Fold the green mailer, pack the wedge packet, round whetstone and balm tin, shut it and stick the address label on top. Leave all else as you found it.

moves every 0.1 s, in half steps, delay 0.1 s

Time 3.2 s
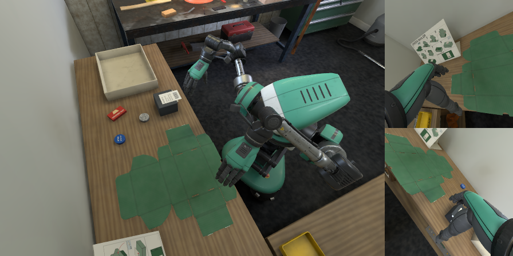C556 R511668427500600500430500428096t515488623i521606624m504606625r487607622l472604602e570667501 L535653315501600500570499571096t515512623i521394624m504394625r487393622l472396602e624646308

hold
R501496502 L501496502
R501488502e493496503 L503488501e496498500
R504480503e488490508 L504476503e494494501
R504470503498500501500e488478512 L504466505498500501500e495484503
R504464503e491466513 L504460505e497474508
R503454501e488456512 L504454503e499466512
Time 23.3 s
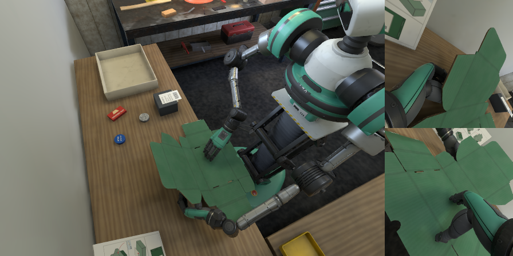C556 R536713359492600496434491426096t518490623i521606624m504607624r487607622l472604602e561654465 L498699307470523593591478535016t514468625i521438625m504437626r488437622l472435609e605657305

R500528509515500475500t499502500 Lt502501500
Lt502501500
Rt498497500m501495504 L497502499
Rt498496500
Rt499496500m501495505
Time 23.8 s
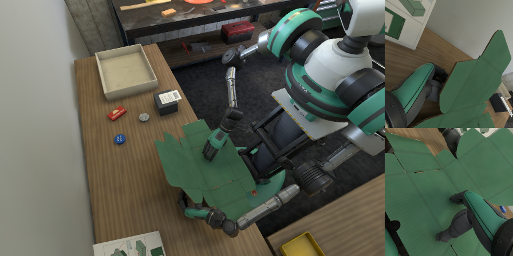C556 R536712359500600499434499425096t516490623i521606624m504607624r487607622l472604602e557652463 L498699307471523593591478534016t515468625i521438625m504437626r488437622l472435609e605657305

hold
Rm501494505 L497502499
L509494505502506490500t501502500
L524486513504514480500
Rm501494503 L535480519501522473500
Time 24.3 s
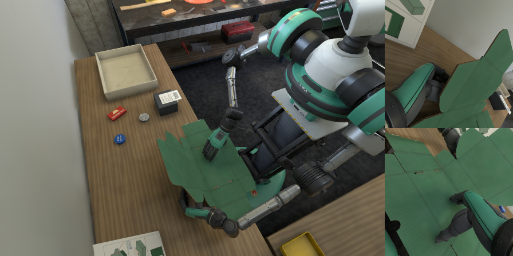C556 R536712359500600498434498425096t515488623i521606624m504607626r487607622l472604602e558652463 L500698308474523594591474532016t516469624i521438625m504437626r488437622l472435609e606657305

L541482520496524473500
L545484521488524475500t500501500e533504471
L548488522483522479500e537506471
L551492524478518486500
L554498525475514499500
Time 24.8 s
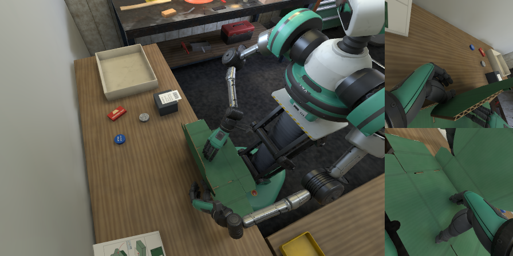C556 R536712359500600498434498425096t516488623i521606624m504607626r487607622l472604602e558652463 L512694314498534594589458517015t516468624i521438625m504437626r488437622l472435609e613658299

Rm501494502 L559504525473510508500
L560506524472508516500
L543506520480506514500
Lt498504501
L480502492508498498500
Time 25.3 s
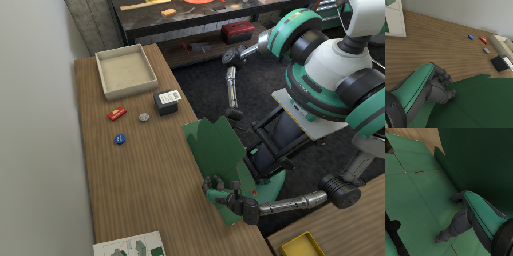C556 R536712359500600498434498425096t516488623i521606624m504607625r487607622l472604602e557652463 L525695319501552585593468519014t516467624i521438625m504437626r488437622l472435609e631664297

L451502477522494490500t498505501
L433500470531492485500
Rm501492504 L429500467533490485500
L438506467525486497500t498502500
L450512464515482513500
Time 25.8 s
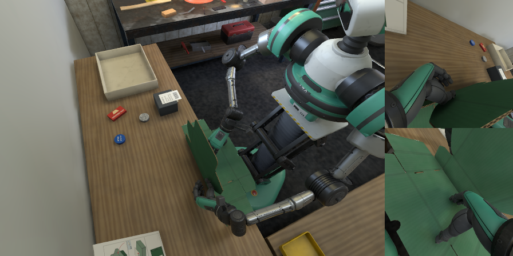C556 R536712359500600498434498425096t516488623i521606624m504607625r487607622l472604602e557652463 L513694314499535594589457516018t515470625i521438625m504437626r488437622l472435609e617660298

L460518462507478523500t499500500
L462520463504476527500
L462522463504474527500t500499500
Rm501492504 L465522464504476527500t500499500
L474516473502482519500
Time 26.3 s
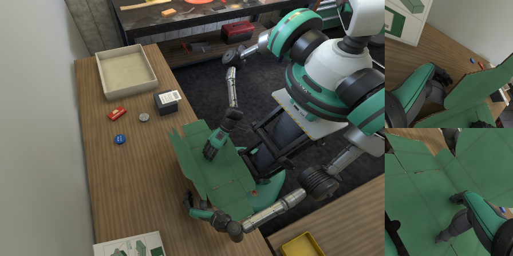C556 R536712359500600498434498425096t516488623i521606624m504607625r487607622l472604602e557652463 L504697306479526594592472529018t514471625i521438625m504437626r488437622l472435609e610658302

Lt501499500
Lt501499500
Lt501499500
Lt501499500
Rm501492503
hold
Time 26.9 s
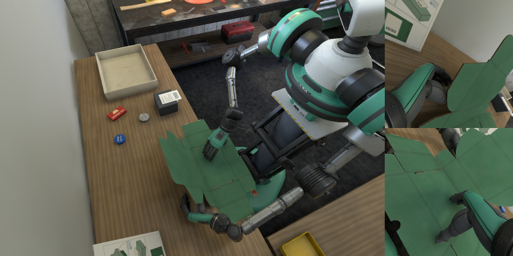C556 R536712359500600498434498425096t516488623i521606624m504607625r487607622l472604602e557652463 L501698303469523592591479536016t515469624i521438625m504437626r488437622l472435609e608658304

L495506498
hold
L495504498
Rm501492503
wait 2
L504506489484502503500
L513510481469502506500
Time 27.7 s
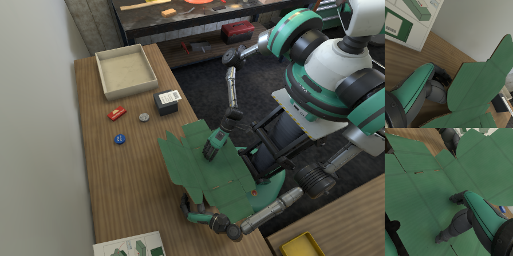C556 R536712359500600498434498425096t516488623i521606624m504607625r487607622l472604602e557652463 L500699303469523592591479536016t515468624i521438625m504437626r488437622l472435609e607657304

L519512475461502507500
L521512479461502507500
L520510477460502508500
L519512480459502506500
Rm501491504 L519512480461504505500
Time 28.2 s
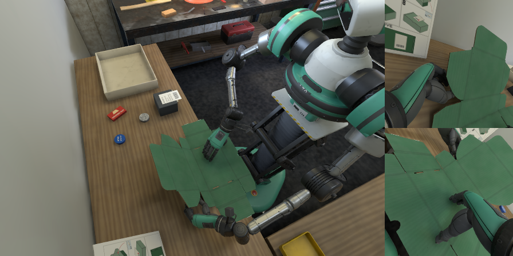C556 R536712359500600498434498425096t516488623i521606624m504607625r487607622l472604602e557652463 L505702298468548582592496538016t515468624i521438625m504437626r488437622l472435609e616661302

L523514483461504507500
L530514484461502507500
L538516491461502507500
L544512499468504507500
L548508508471506505500t499505501
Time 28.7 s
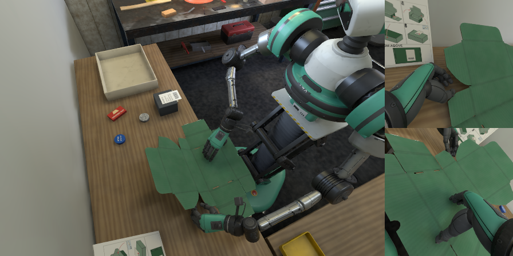C556 R536712359500600498434498425096t516488623i521606624m504606625r487607622l472604602e557652463 L512705293465571562593515534012t516465624i521438625m504437626r488437622l472435609e628665301

L550500521481508502500t498510502
L549496532487508502500t497514503
L547498542491510500500t496517503
Rm502492503 L542504546491510500500t496519503
L536506552489510501500t498518503
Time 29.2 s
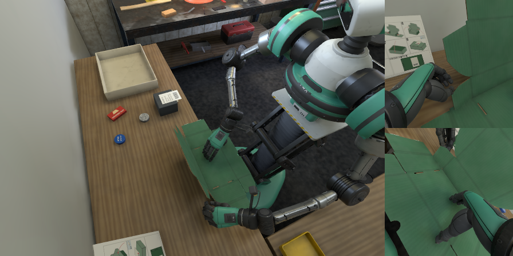C556 R536712359500600498434498425096t516488623i521606624m504607625r487607622l472604602e557652463 L524701296465579550593524526009t516461623i521438625m504437626r488437622l472435609e643666300

L525500552486508502500
L521496554478508500500
L517498558471504494500t501501500
L507498561467500491500t502499500
L495502564469496490500t502493499
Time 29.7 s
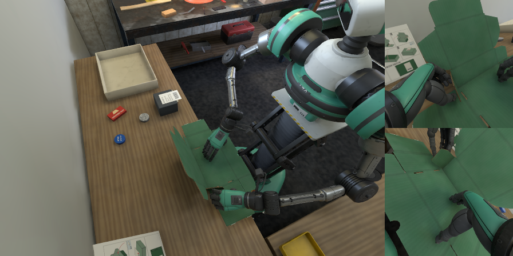C556 R536712359500600498434498425096t516488623i521606624m504606625r487607622l472604602e557652463 L531702307469586540595527516026t513478625i521437626m504437626r488437622l472435609e652668304

L482508560466492489500t501491499
L473514555466488489500
Rm501491503 L464520546469488490500e458516551
L458526538473490491500e452506525
L458530522483494493500i501499500e453500498
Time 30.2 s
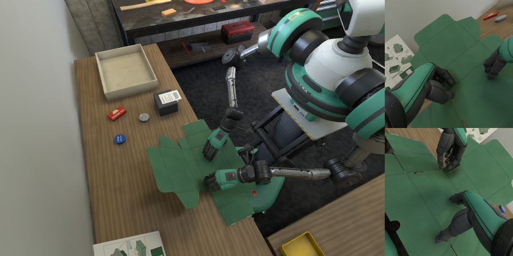C556 R536712359500600498434498425096t516488623i521606624m504607625r487607622l472604602e557652463 L529704322475596510596523515017t515470624i521438625m504437626r488437622l472435609e648673318

L462528514e461496488
L477522502e478496486
Le490498494
hold
L500498500i499500500
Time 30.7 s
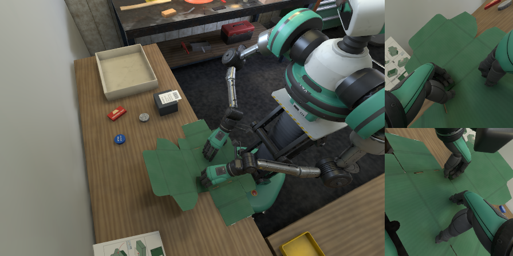C556 R536712359500600498434498425096t516488623i521606624m504606625r487607622l472604602e557652463 L522709325478598502596521516016t515469624i522438625m504438625r488437622l472435609e640672317

Rm501491503 L507482506
L513462514
L517444516
L518434514
L516428510499498498500
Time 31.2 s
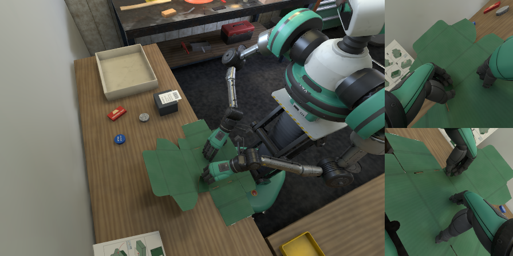C556 R536712359500600498434498425096t516488623i521606624m504606625r487607622l472604602e557652463 L525702328478597502596522516016t515469624i521438625m504438625r488437622l472435609e642672317

Rm500491504 L513432509
L507456506
L501484502
L497500499
hold
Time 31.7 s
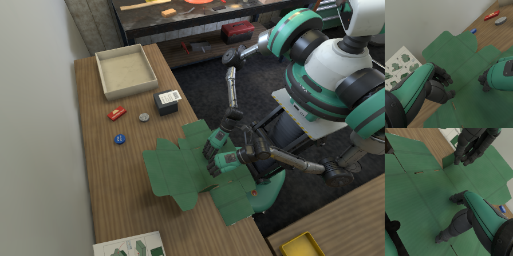C556 R536712359500600498434498425096t516488623i521606624m504607625r487607622l472604602e557652463 L529689330478598502596521516016t515469624i521438625m504438625r488437622l472435609e642672318

hold
hold
hold
R502508510m501491504 L518506487510498498500
R502484510 L542512476520494495500
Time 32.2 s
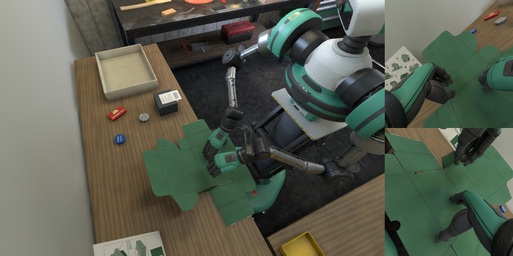C556 R536712359500600498434498425096t516488623i521606624m504607625r487607622l472604602e557652463 L529689330478598502596521516016t515469624i521438625m504438625r488437622l472435609e642672318

R496470506511490490500m501489503 L556516469526492494500
R491468504506478495500 L560514472527492496500
R484478503502468499500m500505498 L562514473525492497500
R484492503500464500500m499508497 L562514473524492495500
R482500504499462503500 L560516472524492495500
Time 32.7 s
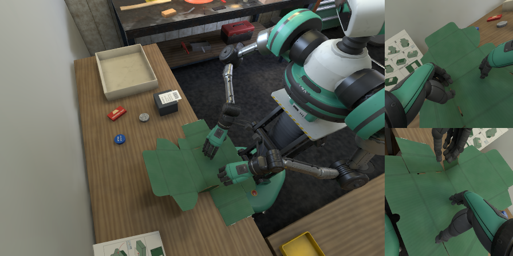C556 R535707361503600503444504418096t516488623i521606624m505599628r487607622l472604602e553648464 L541692324481596520596514525016t515469624i521438625m504438625r488437622l472435609e656671315

R482502504499462503500 L557516471526492494500
R482502504499462503500e478470504 L559516470526492494500
R484502503499462503500 L559516470524494495500
R481500502497460504500 L560516472524494495500
R482500504497460504500 L560516472524492495500
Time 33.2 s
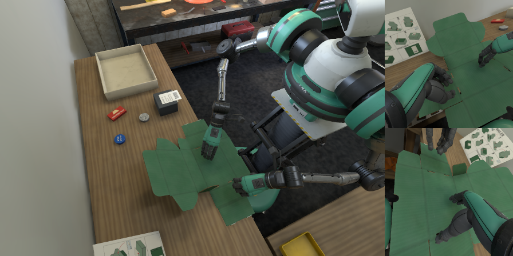C556 R531707361500600503470503405096t516487623i521606624m504606626r487607622l472604602e548641466 L555695318483591537594504533016t515469624i521438625m504438625r488437622l472435609e671666313

R482500504499462503500 L560516472526492494500
R484502503499462503500 L560516473524492495500
R483506501499462503500 L560520473524492495500
R484510503499464503500 L560524473524492495500
R489522505501476502500 L556538478522494494500
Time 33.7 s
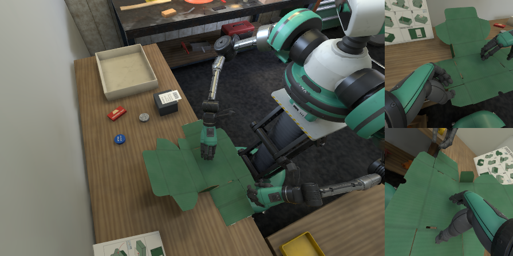C556 R526707362496600500507501400096t515487623i521606624m504606626r487607622l472604602e545637464 L571699311483581556592492539016t515469624i521438625m504438625r488437622l472435609e684659312

R496534506504490500500 L549552486515496495500
R501542506 L537564498510498498500
R500540504505500502500 L525570506
R500538509m500502500 L509566518
L493554528499500498500
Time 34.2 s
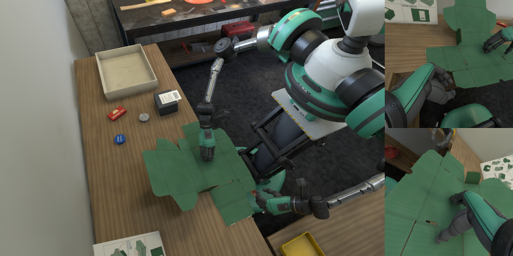C556 R524712362494600499517500401096t515487623i521606624m505605624r487607622l472604602e544638462 L582711309483574565590485541016t515469624i521438625m504438625r488437622l472435609e690655315

Rm499502502 L481518531
Rm499501503 L480484532
Rm499502504 L479456526
Rt499501500 L480448523e501504511
L473446522494504501500
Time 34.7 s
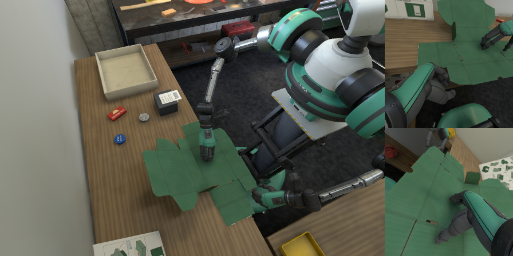C556 R524713362494600497517498402096t516487623i521606624m505606623r487607622l472604602e545639463 L580715316483574565590484541016t515469624i520438625m504438625r488437622l472435609e688657318

Rm498502503 L467452529487506502500i501499501
Rm498502503 L462458536479510503500
L462468540476512505500
Rm498503503 L463480544470512503500
L466492545468510502500
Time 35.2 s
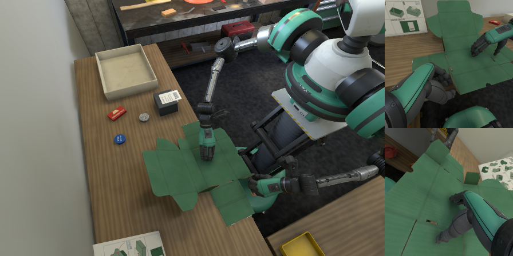C556 R524712363493600497517498402096t515488623i521606624m505606625r487607622l472604602e545639463 L573703324485582556592492538016t515469624i521438626m504438625r488437622l472435609e686660320

L470502545464508499500
Rm497503502 L476510542464508499500
Rm497504502 L480518538462506500500i500499500
L482526533462506500500
L486532531462506498500e489506532
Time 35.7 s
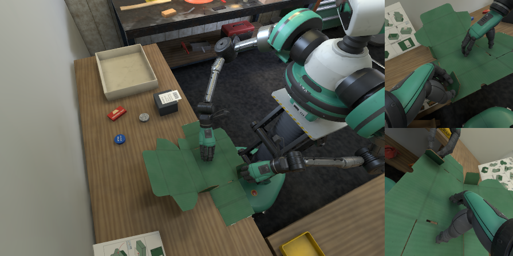C556 R524712363493600496518497402096t515488623i521606624m504606625r487607622l472604602e545639463 L567704334487595530595503532016t515469624i521438626m504438625r488437622l472435609e681664329

L486536527464504499500i500499500e489506514
L489538519473504499500
L492538511485502501500
L495524503t501500500
Rm497504501 Li500499500
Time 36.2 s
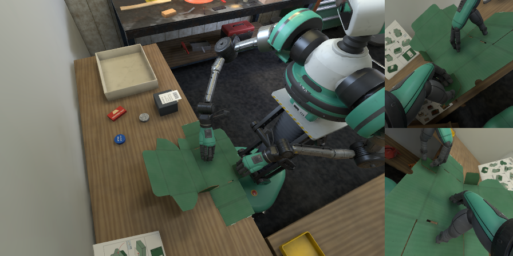C556 R524712363493600496518497402096t515488623i521606624m504606626r487607622l472604602e545639463 L565712340487599505596511527016t514469624i521439625m504438625r488437622l472435609e678666334

hold
Rm497505501 L500504500503500496500
L518480505512500497500i501498501
L533458509521498497500
R500534504517502499500 L527462505519498498500
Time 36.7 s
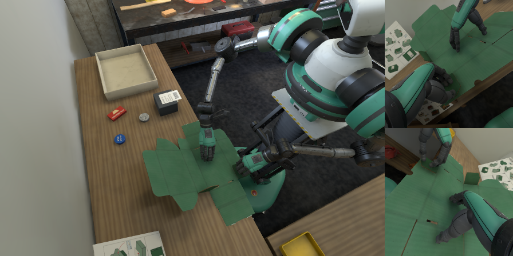C556 R525712363493600496518497402096t515488623i521606624m504606626r487607622l472604602e545639463 L565712340487599505596511527016t515469624i521438625m504438625r488437622l472435609e680665334

hold
Li499501500
Rm498505501
L496502497
hold
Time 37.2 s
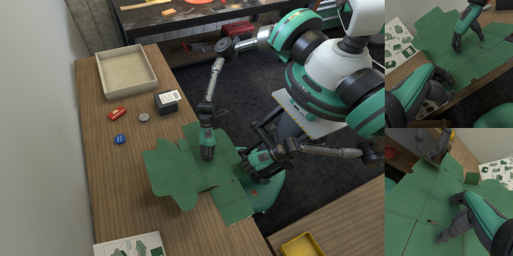C556 R525712363494600496517497402096t515488623i521606624m504606625r487607622l472604602e545639463 L570706342488598514595508529016t515469624i521437626m504438625r488437622l472435609e683663333

hold
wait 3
Li501501499
hold
hold
hold
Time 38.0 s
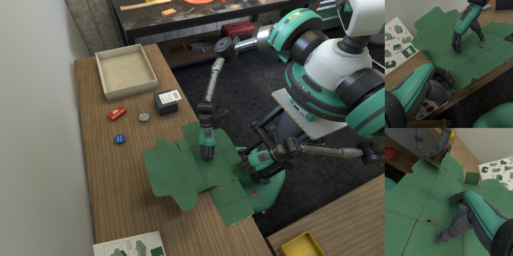C556 R525712363494600496517497402096t515488623i521606624m504606625r487607622l472604602e545639463 L570706342488598514595508529016t515469624i522439625m504438625r488437622l472435609e683663333

hold
hold
Li499499501
hold
Rm497505500
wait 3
Rt501499500m498505502
hold
Rm498504502 Li501499500
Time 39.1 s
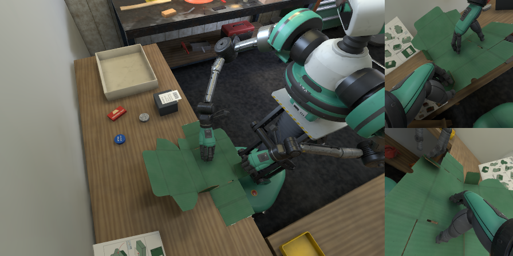C556 R525712363494600497517498402096t515488623i521606624m504607624r487607622l472604602e545639463 L570706342488598514595508529016t515469624i521438626m504438625r488437622l472435609e683663333

hold
Rm497505502 Lt500501500i501498500m500499500r500499500l500499500
L497504499495506509500t500506500i500492500m500493500r500493500l500494500
L498506505490512520500t500512500i500485499m500488500r500490500l500489500
Rt500501500m497505502 L500508509486518527500t500516500i500479499m500485500r500486500l500485500
L500506509485518529500t500512500i500481499r500488500
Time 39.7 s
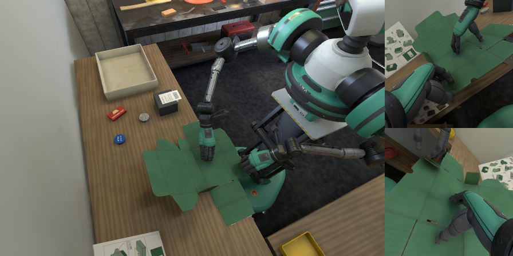C556 R524712363494600497517498402096t515487623i521606624m504606625r487607622l472604602e545639463 L570706342482598511596514525028t515474624i521431625m504432625r488432622l472430609e686661332

L500504509484518532500i499487499
L501506511484518532500i499496500r500497500
L501508511486520531500i500505501m501499500l500499500
L500512509485518529500i500508501
L494532505489514523500m501499500
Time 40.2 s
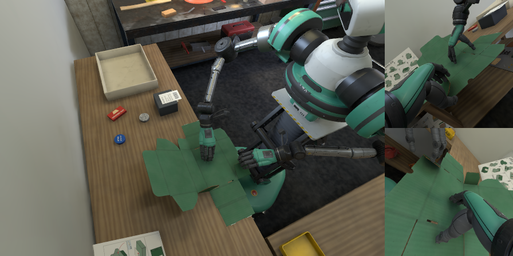C556 R525712363494600496517498402096t515488623i521606624m504606625r487607622l472604602e545639463 L570707345458591503591542506054t515486624i521413625m504421625r488420622l472419609e693655331

L482554500i500504500
L466550489
L451524481500500500500
L456492481m499500500
L472470487
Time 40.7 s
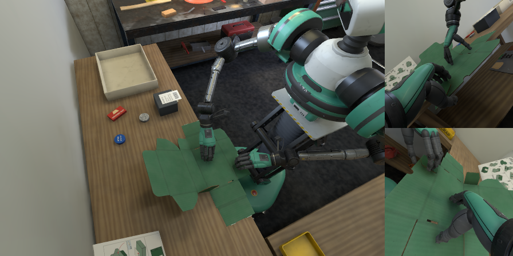C556 R525712363494600496517498402096t515488623i521606624m504607625r487607622l472604602e545639463 L566715345448585501585552498051t515486624i521421625m505420625r488420622l472418609e689659333

L480454490
Rm498505501 L478446491502498499500t499499500
L468448489502496495500t500491500i500503500m500502500r500505500l500505500
Rt500499500 L460450486501494488500t501481498i500508499m500504499
Rm500503501 L449458482500494478500t502469495i500513498m500507498
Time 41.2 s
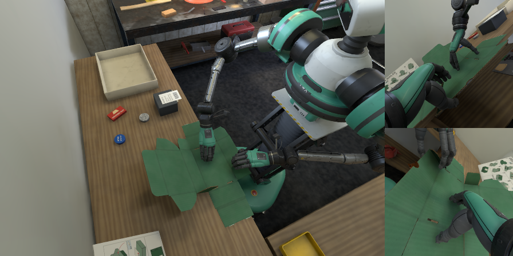C556 R524712363493600496517498402096t515488623i521606624m503608625r487607622l472604602e545639463 L560705343449586501586551499056t515492624i521421625m504420625r488421622l472419609e686661327

Rm500502502 L445466482501494469500t503466493i500513498m500507499e417536451
Rm501501502 L442476481503496463500t502480496i500505499m500503499r500504499e402538456
L443484483502498462500t502488498i500503500m500505500r500503499l500506500e392534469
Rm501500502 L455496488501498460500t499510502i500492502m500500501r500501500l500505500e398528482
L470504492501500460500t499519502i500487502m500494501r500494500l500495500e410520492
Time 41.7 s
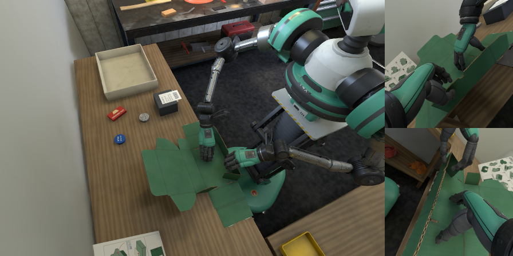C556 R524712363493600497517498401096t515487623i521606624m503609625r487607622l472604602e545639463 L549699339473596500596527503023t516469622i521434623m504428624r488427621l472424609e667669317

Rm502498502 L480514496503500461500t499519501m500491501r500493500l501491500e420516500
L485520496503500461500t499515500
Rt500501500m502497502 L489526496502500462500t498507500i500497500
Rm502496502 L492530497501500464500t498501500l500499500
Rm503496503 L496536497501500469500t498497500
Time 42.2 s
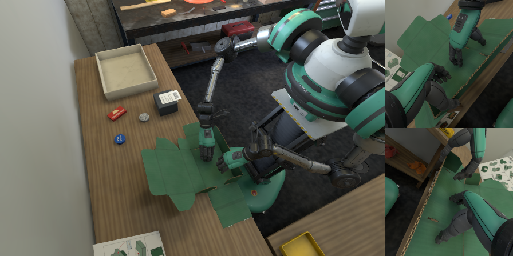C556 R524712363493600496516498401096t515487623i521606624m503610625r487607622l472604602e545639463 L546701338502600500600498503058t516494624i521422625m504421625r487420621l473419609e647672317

Rt499501500m503495503 L497536499501500475500t499493500
L500536500500500482500t499491500
Rm503494503 L502534499501500488500t499490501
Rt500501500 L504532498502500490500t500491501
Rt500502500m503493503 L504532498502500490500t500492501
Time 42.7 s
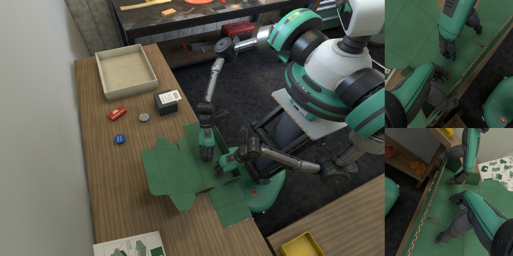C556 R524712363493600497516498401096t515488623i521606624m503609624r487607622l472604602e545639463 L547709339523597501597477503056t514492624i521421625m504420625r487420621l473418609e640673318

L508534498t500493500
Rt500503500m503492503 L508534498t501494500
Rt500503501m503491504 L510534498i500497501m500499501
Rt500503501
Rt500503501m503490504 Li501496502
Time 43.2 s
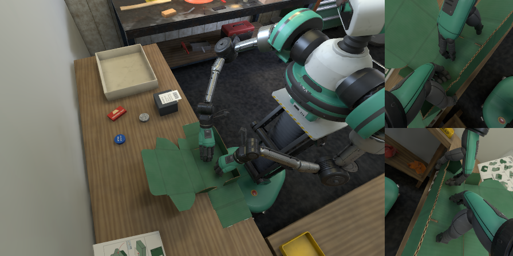C556 R524712363493600497516498401096t515490623i521606624m503609624r487607622l472604602e545639463 L546710339524597502597476503048t514485624i521423624m504422624r487420621l473418609e639673319

Li501495502m501498501
Lt501498500m501497502
Rm504489503 Li501494502
Rt501501500 Lt501499500i501493502
Lm500496501
Rm504489503 Li501492501
Lt499500500i500491501
Rm504488504
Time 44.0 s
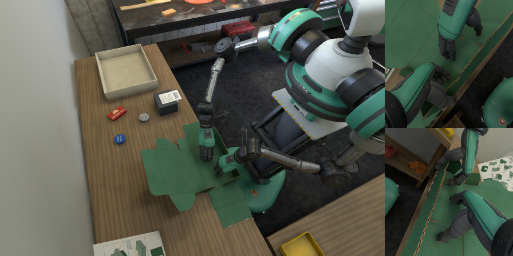C556 R524712362493600497516498401096t515492623i521606624m504608625r487607622l472604602e545639463 L546710339523597502597477503046t516484624i521424625m504422625r487420621l473418609e639673318

Lt499500500i500491501m500495501
Li501490501
Rt500499500e504516485 Lt499500500m500495501
Rt500497500m504487503e515530486 Li501489501
R506534508t499496500e524540484
Re525542484 Li501488501
